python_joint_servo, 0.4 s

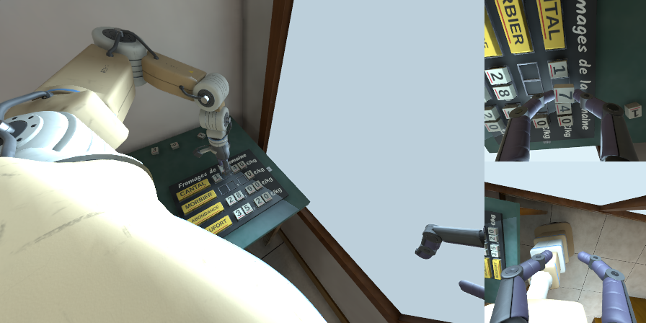R joints 139 25 -112 126 -63 35 -68, 293 -180 1134, 0 0 -100, -18 -98 0, 40, tips 0 -29 146, 0 28 147. L joints 96 55 -114 121 -71 -7 41, 308 342 917, 0 0 -100, 38 93 0, 25, tips 0 19 145, 0 -22 146. Torso joints 570. Base. Head 40 52. Camera 75 49 1432, 47 39 -79, 64 -77 0
right.servo_j([2.434, 0.430, -1.948, 2.207, -1.105, 0.614, -1.186])
right.gripper.move(0.040)
right.move_thumb(0.000, -0.029, 0.146)
right.move_index(0.000, 0.028, 0.147)
left.servo_j([1.672, 0.968, -1.986, 2.105, -1.246, -0.128, 0.718])
left.gripper.move(0.025)
left.move_thumb(0.000, 0.019, 0.145)
left.move_index(0.000, -0.022, 0.146)
torso.move(0.570)
base.move(0.000, 0.000, 0.000)
head.move(0.697, 0.912)

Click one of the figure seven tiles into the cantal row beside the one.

right.servo_j([2.433, 0.430, -1.949, 2.209, -1.104, 0.612, -1.185])
left.servo_j([1.651, 0.952, -1.988, 2.111, -1.231, -0.145, 0.805])
left.gripper.move(0.011)
left.move_thumb(0.000, -0.012, 0.128)
left.move_index(0.000, 0.022, 0.119)
